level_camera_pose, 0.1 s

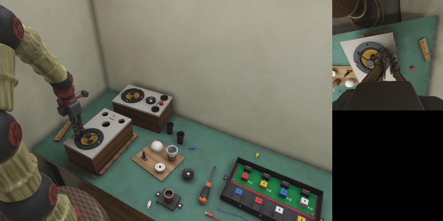R -399 799 790, 0 100 0, -80 0 61, 7. Base. Camera 954, 0 65 76, 100 0 0
R400700448500600500420500561007 B500500500

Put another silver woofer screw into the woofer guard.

R400700448500600500461500592000
